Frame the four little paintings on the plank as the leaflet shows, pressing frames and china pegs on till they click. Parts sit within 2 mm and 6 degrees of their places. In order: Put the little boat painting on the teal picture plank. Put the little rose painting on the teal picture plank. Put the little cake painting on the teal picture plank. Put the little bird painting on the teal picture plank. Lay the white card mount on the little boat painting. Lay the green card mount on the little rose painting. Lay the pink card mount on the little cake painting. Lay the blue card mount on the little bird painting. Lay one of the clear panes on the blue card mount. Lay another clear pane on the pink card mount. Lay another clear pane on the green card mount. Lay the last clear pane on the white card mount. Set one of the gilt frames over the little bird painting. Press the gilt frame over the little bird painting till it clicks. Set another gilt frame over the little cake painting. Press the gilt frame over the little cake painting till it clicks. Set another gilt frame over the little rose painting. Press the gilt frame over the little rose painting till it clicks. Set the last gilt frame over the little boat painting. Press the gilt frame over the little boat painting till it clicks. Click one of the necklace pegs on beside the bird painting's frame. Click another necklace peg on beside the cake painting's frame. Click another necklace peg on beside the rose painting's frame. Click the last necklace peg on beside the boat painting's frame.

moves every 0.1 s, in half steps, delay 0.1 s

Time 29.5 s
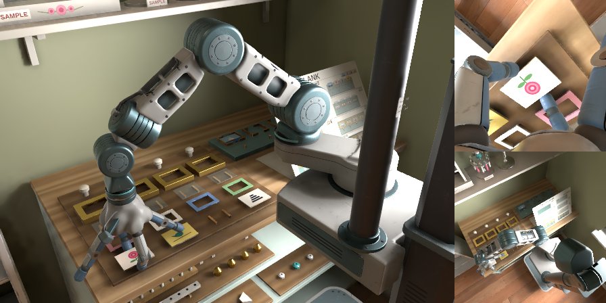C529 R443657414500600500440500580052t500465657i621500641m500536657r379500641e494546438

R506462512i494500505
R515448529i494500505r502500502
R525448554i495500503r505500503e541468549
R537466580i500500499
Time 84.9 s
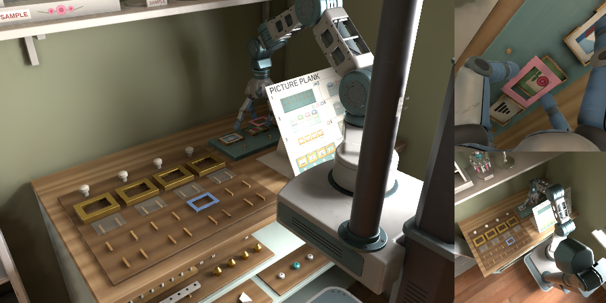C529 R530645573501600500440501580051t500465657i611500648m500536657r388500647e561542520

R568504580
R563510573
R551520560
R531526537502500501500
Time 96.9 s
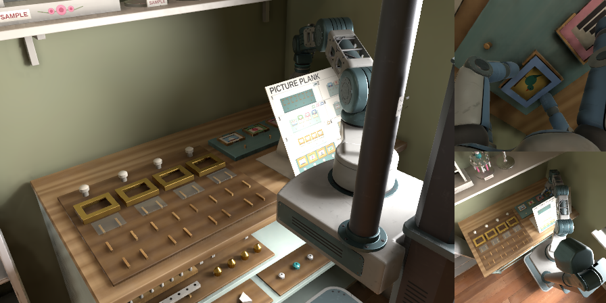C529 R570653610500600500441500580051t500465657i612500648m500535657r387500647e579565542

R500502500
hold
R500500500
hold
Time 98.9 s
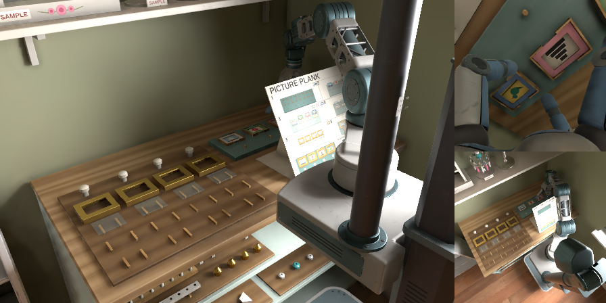C529 R558645599500600500441500580058t500461657i623500639m500539657r376500638e575552534

R422500422
R424498423
R422498422
R422500422
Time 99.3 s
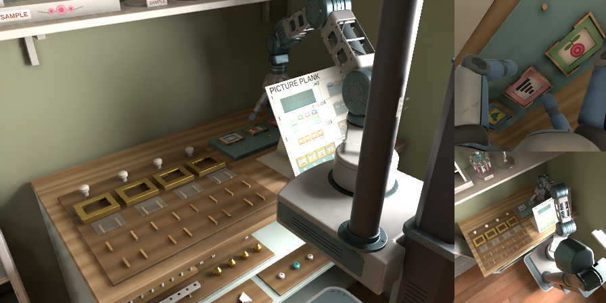C529 R542645582500600500441500580058t500461657i624500639m500539657r376500638e568544525

R422500422
R422500422
R422500422e466488466
R424500423e467492466
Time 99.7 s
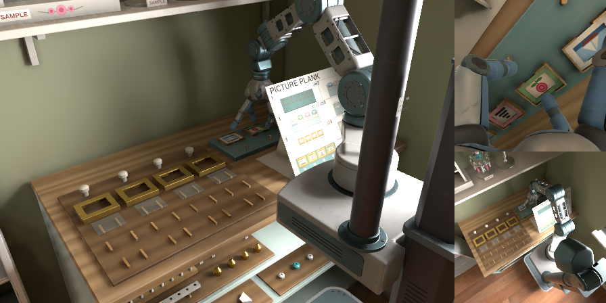C529 R525645565500600500441500580058t500461657i624500639m500539657r376500638e560539517

R424500423500498500500
R421500424
R422500422
R425498421
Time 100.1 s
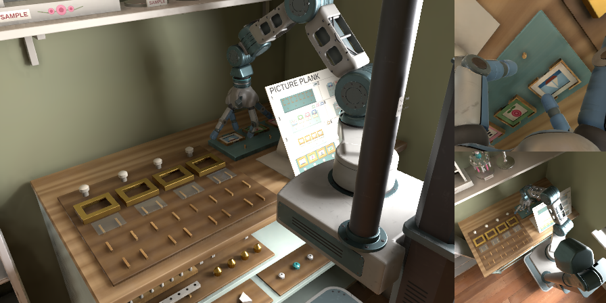C529 R508645549500600501440500580058t500461657i624500639m500539657r376500638e552537510

R428498419
R435500415
R450502407
R467500399
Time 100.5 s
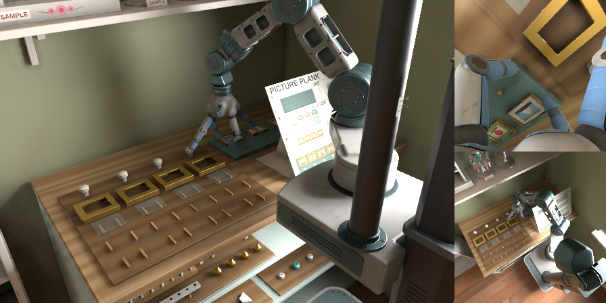C529 R493645531500600500440500580058t500461657i624500639m500539657r376500638e542536503

R493500395e504488455
R512502397
R520512408
R517524424
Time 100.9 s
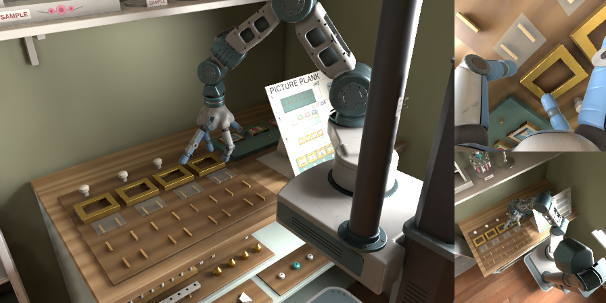C529 R490645509500600501440500580058t500461657i624500639m500539657r376500638e542533493

R511530454
R506528483
R502518496
hold
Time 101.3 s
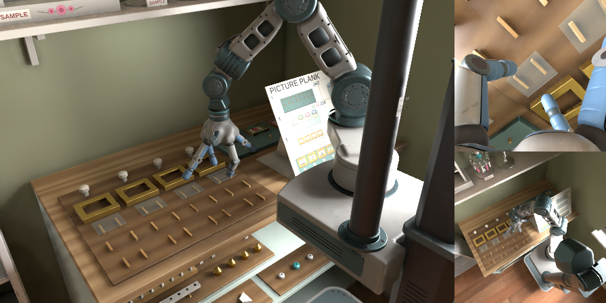C529 R493651499500600500440500580058t500461657i624500639m500539657r376500638e541533489

hold
hold
R498508504
R497518505
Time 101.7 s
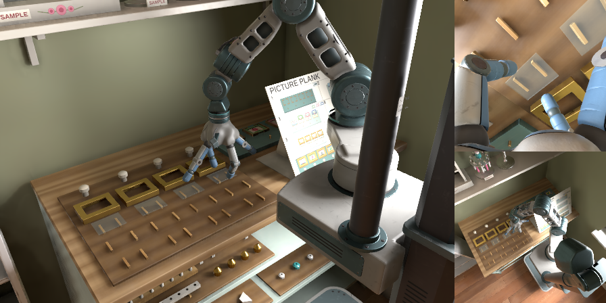C529 R493651498500600500440500580058t500461657i624500639m500539657r376500638e540533489

R498520504
R499518502
R500514500
R500512500
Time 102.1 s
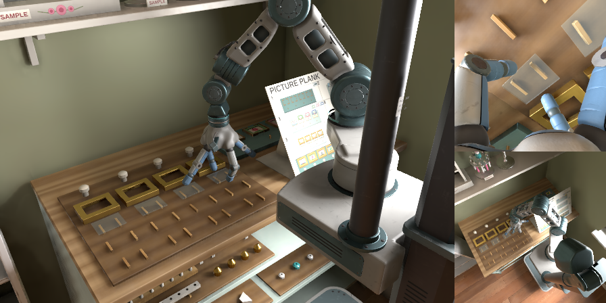C529 R492655499500600500440500580058t500461657i624500639m500538657r376500638e538535490

Rm500501500
hold
hold
Rt500505500m500496500
hold
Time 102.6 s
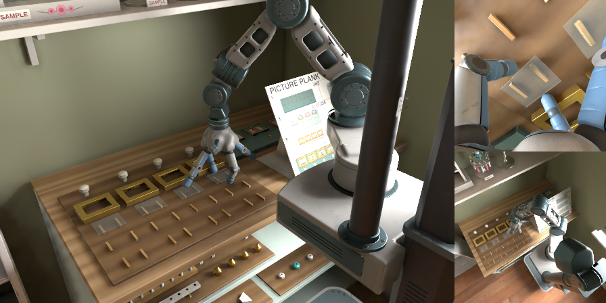C529 R492657499500600500440500580058t500462657i624500639m500539657r376500638e537536490

Rm500496500
Rt500501500m500498500
Rt500502499i498500502m500496499r502500502
Ri496500503r504500504
Rt500504499i495500504m500494499r505500504
Rt500503499i495500504r504500503
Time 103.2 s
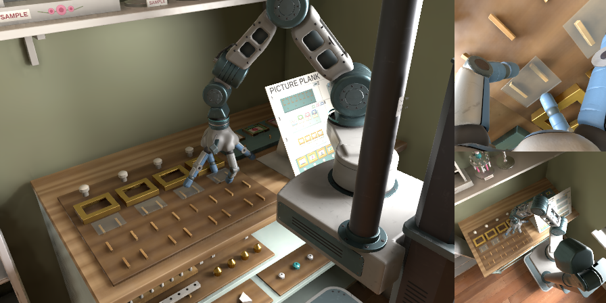C529 R492657499500600500440500580052t500465657i621500641m500536657r379500641e537536490

R500494500i493500505r503500503
R500480500i494500505r506500504
R497462510i495500504m500495498
R496448527
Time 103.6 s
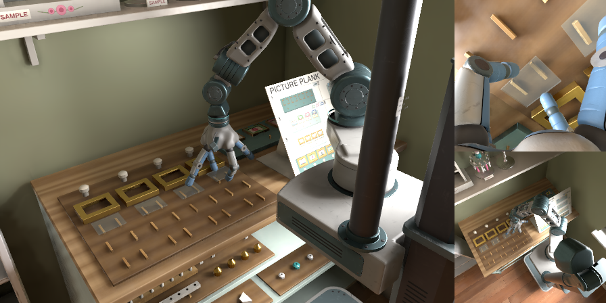C529 R492654499500600500440500580051t500465657i614500646m500536658r385500645e538535490

R493450556r503500502
R490466584
R495484602
R505496609
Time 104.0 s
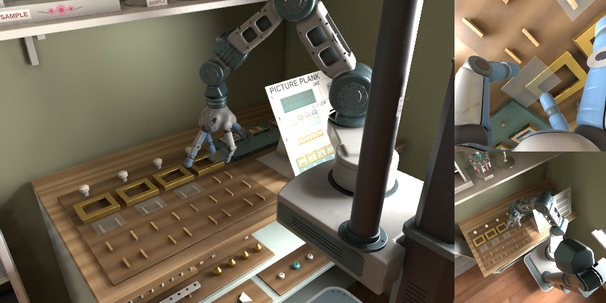C529 R491645513500600500440500580051t500465657i612500648m500536657r389500648e542532493

R520500605
R538500601
R556500591
R568500584e543510534
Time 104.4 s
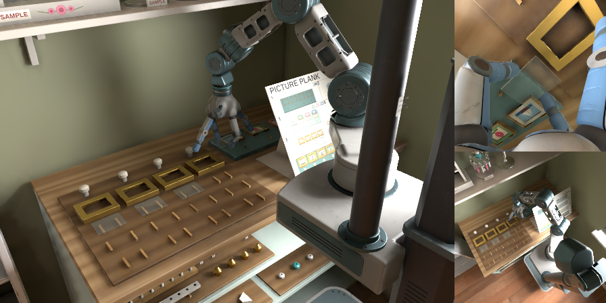C529 R496645535500600500440500580051t500465657i612500648m500536657r389500648e544536503

R574500580
R578500578
R575500579
R576500577
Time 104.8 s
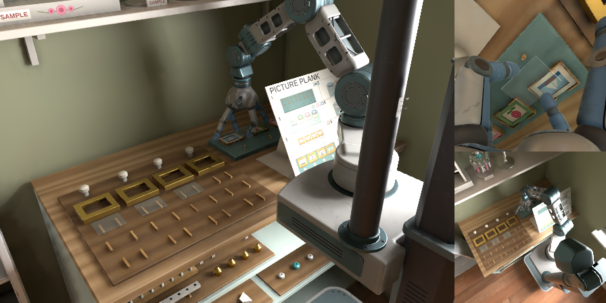C529 R512645552500600500440500580051t500465657i612500648m500536657r389500648e553537511

R578500578
R576500577500502500500
R576500577
R576500577
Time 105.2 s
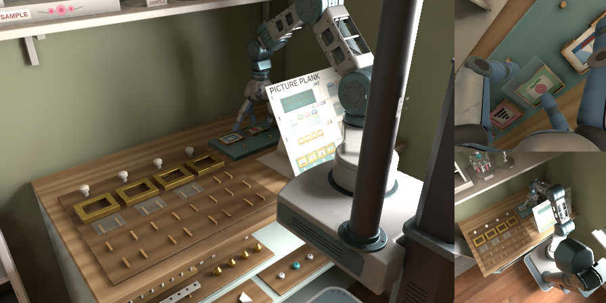C529 R529645569500600499440500580051t500465657i612500648m500536657r389500648e561540518

R576500577
R575500579e537530538
R576500577e537534538
R578500578e534536539
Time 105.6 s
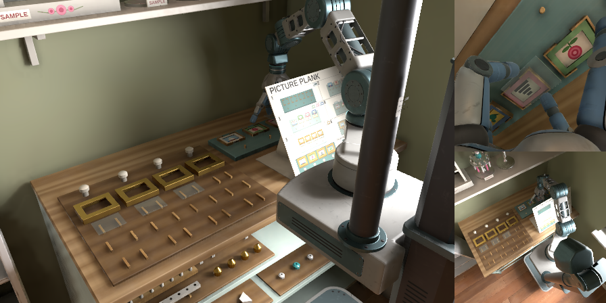C529 R547645588500600499440500580051t500465657i612500648m500536657r389500648e571547528

R576502577
R576502577
R572508572
R562516565
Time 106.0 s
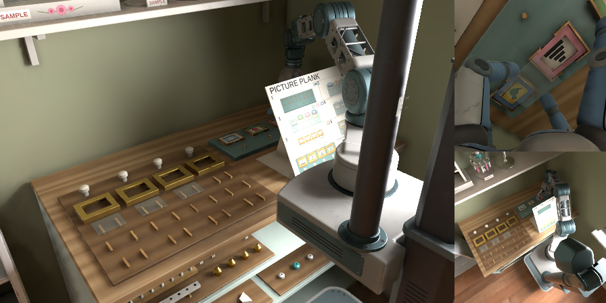C529 R562645602500600499440500580051t500465657i612500648m500536657r389500648e576553535

R545524549
R524526525
R507522508
hold
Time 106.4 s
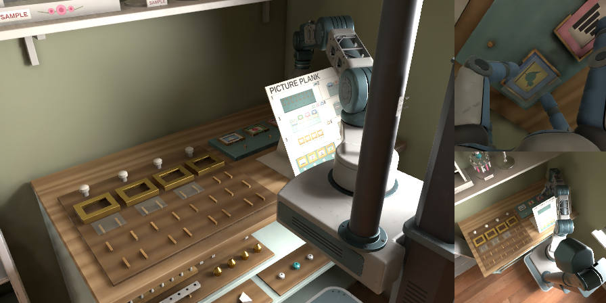C529 R570650610500600499440500580051t500465657i612500648m500536657r389500648e579564542

hold
hold
R500508500
R500514500500502500500
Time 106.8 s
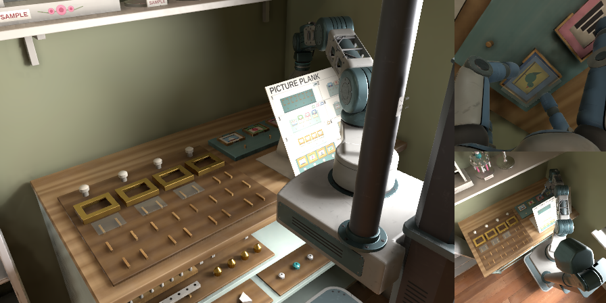C529 R570651610500600500440500580051t500465657i612500648m500536657r389500648e579565542

R500514500
R500508500
R500506500
R500504500
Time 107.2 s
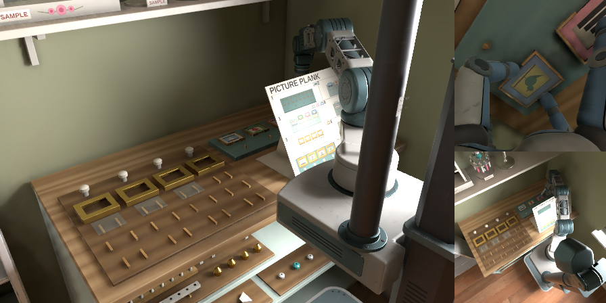C529 R570654610500600500441500581051t500465657i612500648m500536657r389500648e579566543

hold
hold
hold
R503500499
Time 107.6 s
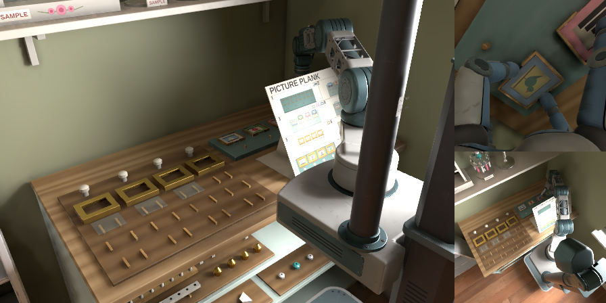C529 R570654610500600500441500581051t500465657i612500648m500536657r389500648e579566543

hold
hold
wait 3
R499500502
hold
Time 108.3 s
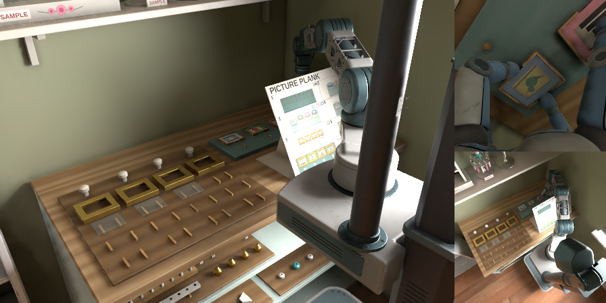C529 R570654610500600500441500581051t500465657i612500648m500536657r389500648e579566543

hold
hold
R501498498
hold
hold
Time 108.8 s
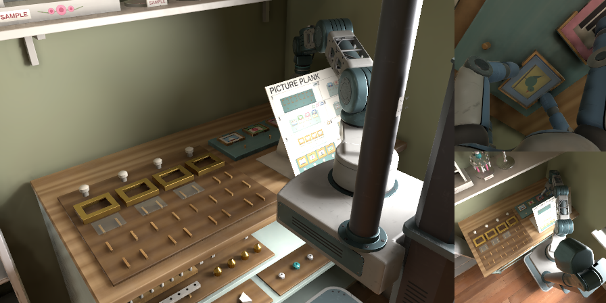C529 R570654610500600500441500581051t500465657i612500648m500536657r389500648e579566543

hold
Rt500502500m500496499
Rt500501500m500499500
Rt500499500m500501500
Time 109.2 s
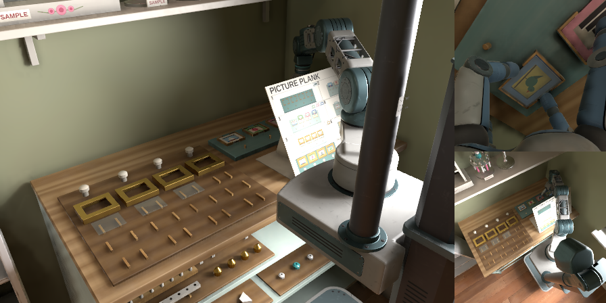C529 R570654610500600500441500581051t500465657i612500648m500536657r389500648e579566543

Rt500497500m500503500
hold
Ri501500499r499500499
R500498500t500499500i506500495r493500495
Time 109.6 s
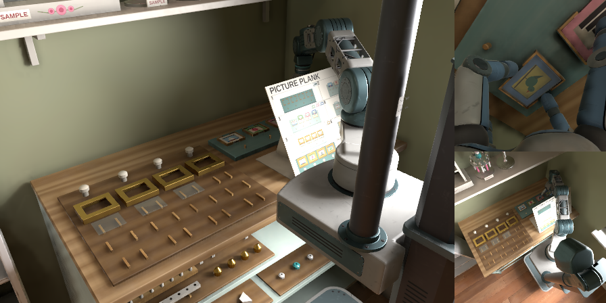C529 R570654610500600500441500581057t500462658i612500648m500538657r389500648e579566543

R500488500i509500493r491500493
R495474496i509500493r492500494
R481462480i506500495r493500495
R461460461i503500497r495500496
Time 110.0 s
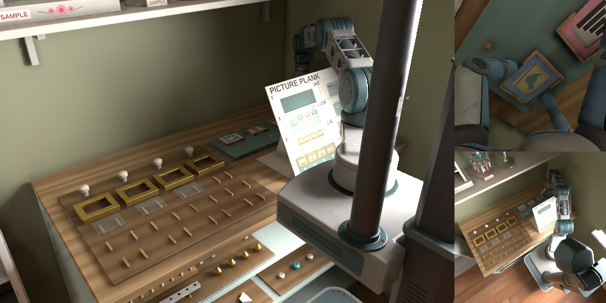C529 R570651610500600500441500581058t500462658i620500642m500539657r381500642e579564542

R441470443i502500498e483444461
R429484430e479448456
R426494424e474452456
R422496422e469456458
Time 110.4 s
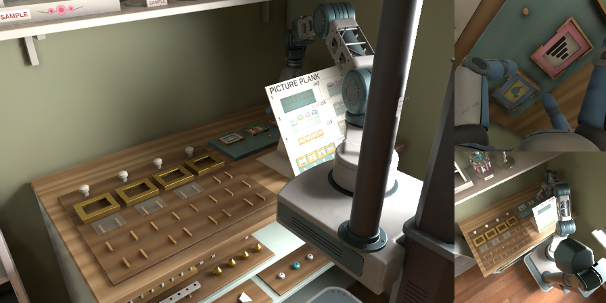C529 R559645599500600500441500581058t500462658i624500639m500539657r376500638e575552534

R422500422e468464460
R424500423e469472463
R423500425
R423500425500498500500
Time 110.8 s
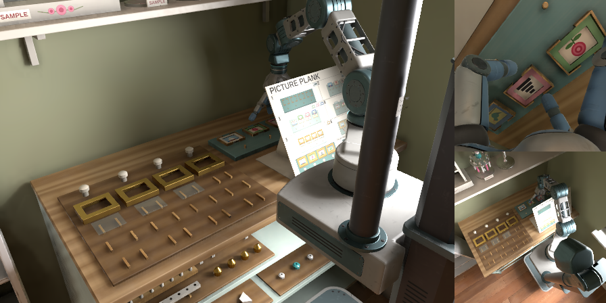C529 R542645583500600500441500581058t500462658i624500638m500539657r376500638e569544525

R423500425
R424498423
R424498423
R422500422
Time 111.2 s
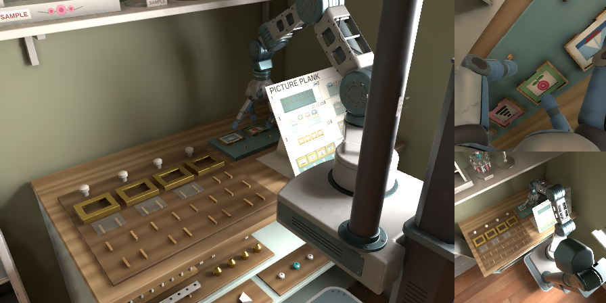C529 R524645564500600501441499580058t500462658i624500638m500539657r376500638e559538515

R425500421
R427500420
R431500418
R435500415e471496464
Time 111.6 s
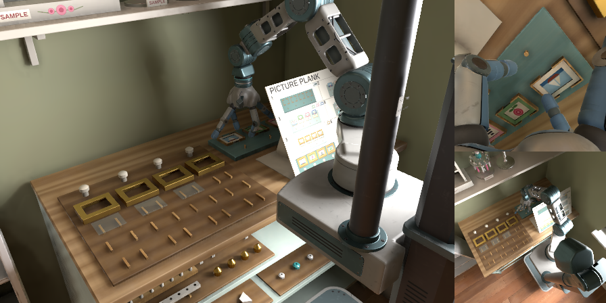C529 R510645550500600501441500580058t500462658i624500638m500539657r376500638e552536510

R439500410
R444498409
R445500407
R448500406
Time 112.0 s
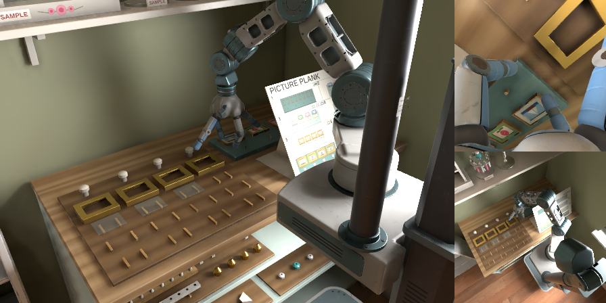C529 R496645531500600501441499580058t500462658i624500638m500539657r376500638e545535502

R450500407
R448500406
R448500406498498499500
R448500406
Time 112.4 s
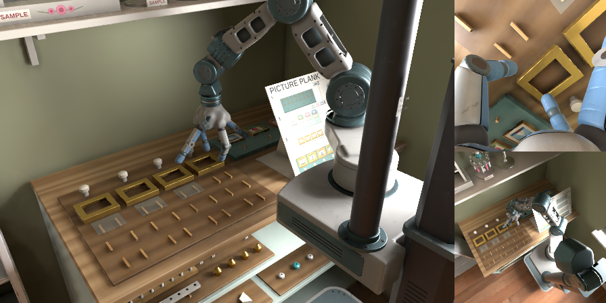C529 R485645510500600501441500580058t500462658i624500638m500539657r376500638e538534493

R448502406
R449504409
R453514417e466516466
R462522431e467520471
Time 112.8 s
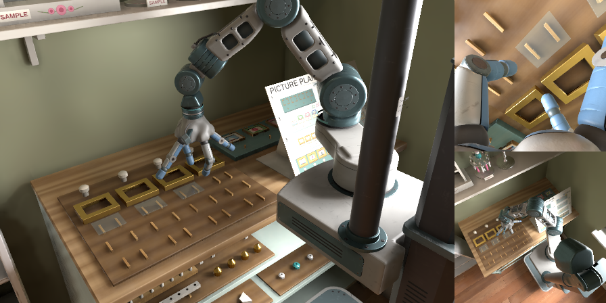C529 R474645490501600500440500580058t500462658i624500638m500539657r376500638e529534485

R480528459
R490528484
R496518498
hold
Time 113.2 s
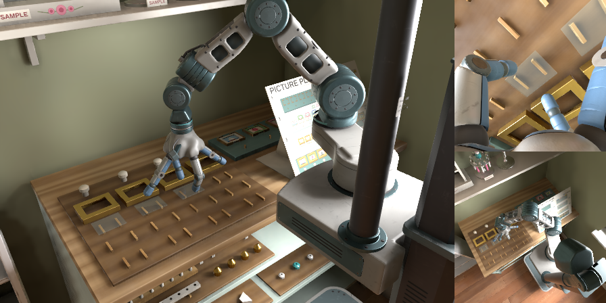C529 R469651480501600500440501580058t500462658i624500638m500539657r376500638e522539480

hold
hold
R502508501
R502518501
R500522500
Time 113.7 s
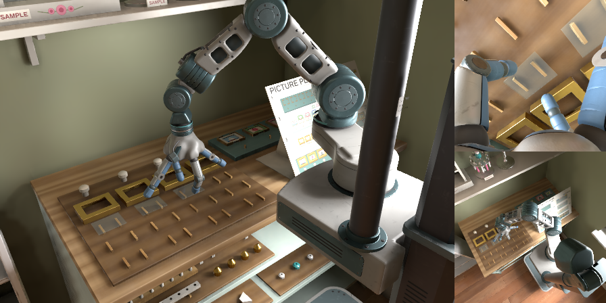C529 R469652480500600500440500580058t500462658i624500638m500539657r376500638e522539480

R500518500
R500514500
R500510500
R500506500
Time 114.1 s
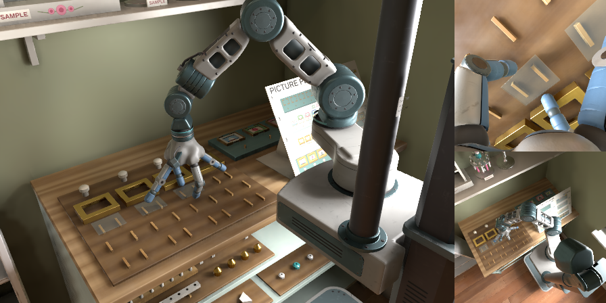C529 R468656480500600500440500580058t500462658i624500638m500539657r376500638e520541480

hold
hold
Rt500505500m500496500
hold
Rm500496500
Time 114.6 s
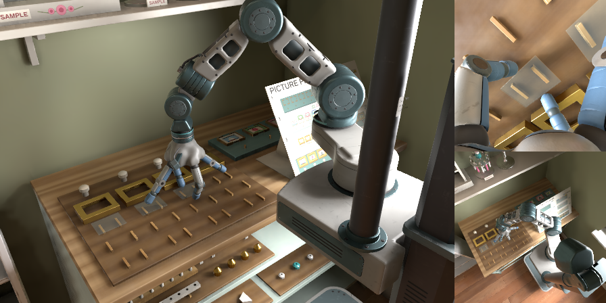C529 R468657480500600500440500580054t500464658i624500638m500537657r376500638e520541480

hold
Rt500502499i498500502m500496499r503500502
Rt500504499i496500504m500494499r504500504
Ri495500504r506500505
Ri496500504r507500505
R500494500i496500503r505500504
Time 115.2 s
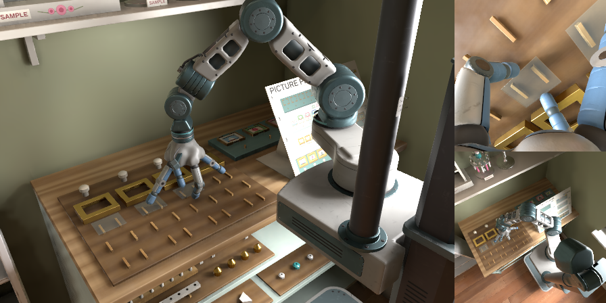C529 R468656481500600500440500580051t500466658i619500643m500536658r382500644e520541480

R500482500i495500504r505500504
R505466509
R513450524
R526450548
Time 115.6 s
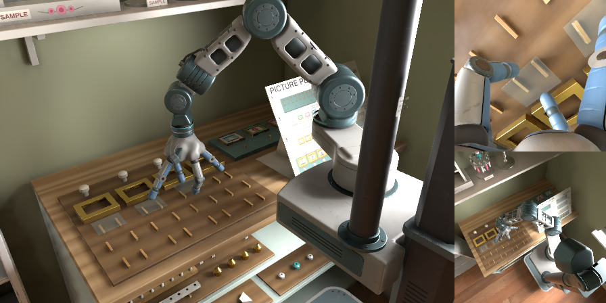C529 R469651482500600500440500580051t500466658i615500646m500536658r387500647e522539481

R538464572
R547482587500502500500
R549492592
R548498594
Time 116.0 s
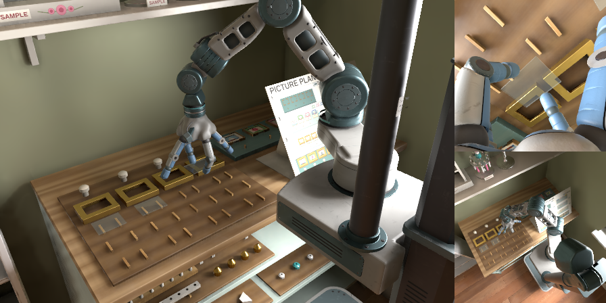C529 R479645500500600500441500580051t500466658i614500646m500536658r387500647e534534489

R550500595
R550500593
R550500593
R550500593
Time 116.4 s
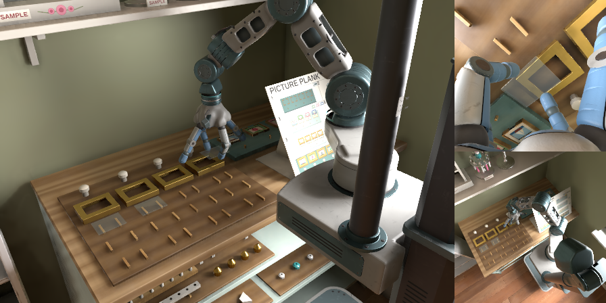C529 R488645517500600500440500580051t500466658i614500646m500536658r387500647e539534495

R553500592
R557500590e537512538
R560500587
R564500584
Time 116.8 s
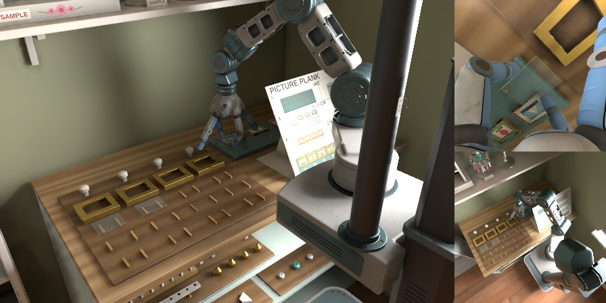C529 R500645537500600500440500580051t500466658i614500646m500536658r387500647e546535504

R565500582
R567500581
R567498581
R567500581
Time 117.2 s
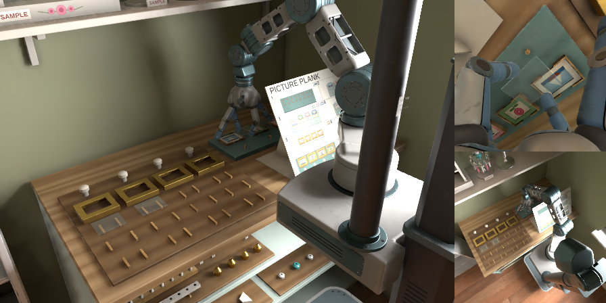C529 R516645557500600500440500580051t500466658i614500646m500536658r387500647e556538514

R567500581
R568500580
R568500580
R568502580
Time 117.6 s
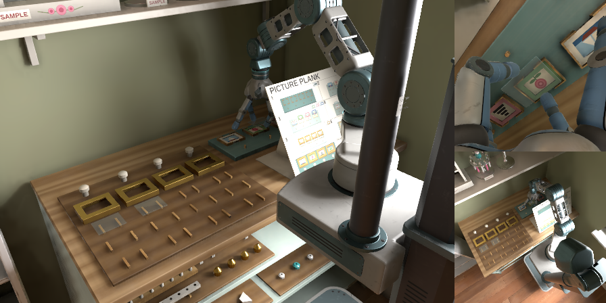C529 R529645572500600500440500580051t500466658i614500646m500536658r387500647e561541520

R567502581
R564508575e530538539
R555516566
R540524546
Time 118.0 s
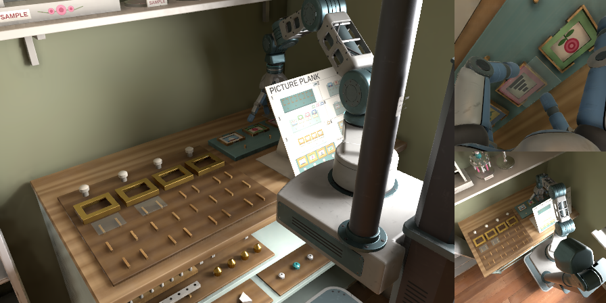C529 R543646588500600499440501580051t500466658i614500646m500536658r387500647e567547528

R517526524
R504522506
hold
R500502500
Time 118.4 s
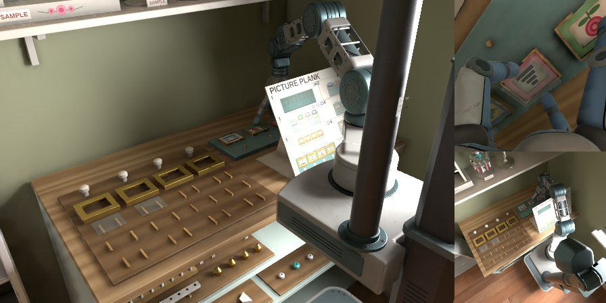C529 R547651593500600500441500580051t500466658i614500646m500536658r387500647e569553533

hold
hold
R501508498
R501514498
R501512498
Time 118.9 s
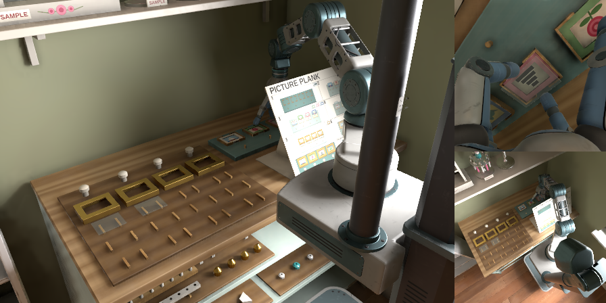C529 R547652593500600500441500580051t500466658i614500646m500536658r387500647e568553533

R498508499
R498506499
R500504500
R500502500
